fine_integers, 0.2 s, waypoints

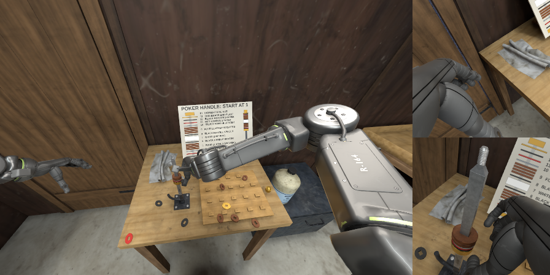R 462 8 187, 0 44 -90, 100 -6 -3, 29, tips 13 10 91, 13 67 91, 5 37 59, -8 34 53, -18 34 47. L 521 371 201, -9 -33 -94, -97 26 0, 81, tips 13 10 103, 18 -89 104, 3 -90 105, -11 -90 102, -24 -88 86. Base. Camera 138 -15 620, 76 -16 -62, -21 -98 0
46203,817,18669,-20341,-18930,-4358,2893,1272,1046,9109,1346,6701,9122,518,3698,5941,-801,3370,5313,-1828,3368,4710,52125,37094,20140,17375,-22596,3023,8060,1263,1034,10330,1772,-8905,10425,337,-8955,10524,-1053,-9011,10210,-2366,-8788,8574,0,0,0

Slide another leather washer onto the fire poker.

46843,-7611,15392,-20459,-18994,-4447,2978,1250,958,9103,1345,6788,9105,519,3692,6155,-802,3367,5568,-1730,3267,4948,52102,36986,20190,17479,-22588,2952,8060,1263,1034,10330,1775,-8905,10425,337,-8955,10525,-1056,-9011,10210,-2368,-8788,8574,-10,-46,-4
